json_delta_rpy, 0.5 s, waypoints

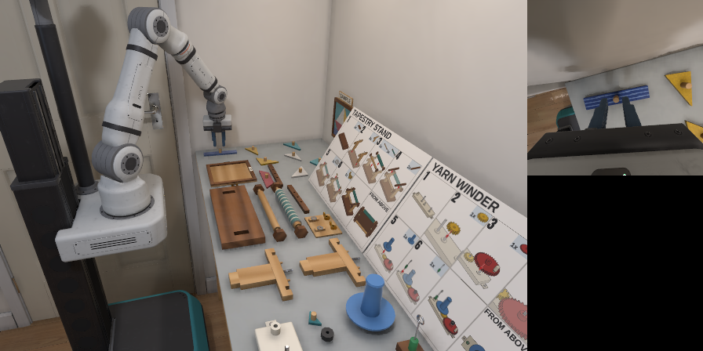R 412 340 51, 3 19 -98, 98 -21 -1, 25. Base. Camera 217 -1078 638, 23 86 -46, 96 -27 -1

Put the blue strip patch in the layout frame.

{"arm": {"position": {"x": 1.7, "y": -0.2, "z": -23.6}, "rotation": {"roll": 0.1, "pitch": 0.0, "yaw": -0.1}}, "base": {"forward": 0.2, "left": 0.0, "turn_left": 0.0}}
